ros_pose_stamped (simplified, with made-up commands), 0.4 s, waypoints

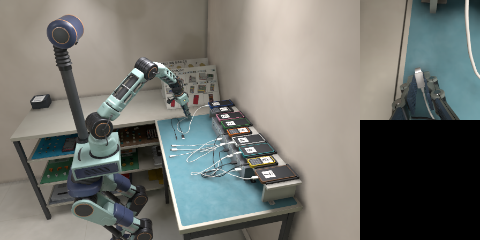R 570 388 38, 32 10 -94, 31 -95 0, 16. Base. Camera 191 -1113 871, 18 85 -49, 97 -23 -4
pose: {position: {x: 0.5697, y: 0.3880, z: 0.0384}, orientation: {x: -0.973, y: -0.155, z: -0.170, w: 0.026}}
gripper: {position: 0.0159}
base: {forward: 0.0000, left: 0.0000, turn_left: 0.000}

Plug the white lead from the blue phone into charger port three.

pose: {position: {x: 0.5714, y: 0.3778, z: 0.1255}, orientation: {x: -0.972, y: -0.153, z: -0.175, w: 0.027}}
gripper: {position: 0.0002}
base: {forward: -0.0003, left: 0.0000, turn_left: 0.000}
